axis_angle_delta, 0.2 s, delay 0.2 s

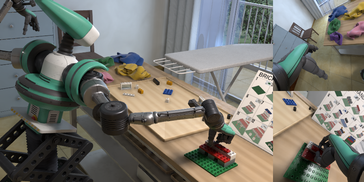R 347 -688 45, 2 9 -100, 99 -13 1, 4, tips 18 33 107, 18 59 108, 7 45 63, -10 42 56, -22 42 51. L 196 471 289, -2 0 -100, -90 -43 2, 96, tips 15 12 123, 21 -106 124, 4 -106 125, -13 -107 122, -28 -104 102. Base. Camera -658 -1230 719, 66 65 -39, 72 -70 5

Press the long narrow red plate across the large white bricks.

right position: 0.0 0.0 0.0; gripper: 0.5; thumb: 0.0 -0.1 0.0; index: 0.0 0.1 0.0; middle: 0.0 0.0 0.0; ring: 0.0 0.0 0.0; little: 0.1 0.0 0.0
left position: 0.0 0.0 0.0
base: 0.0 0.0 0.0
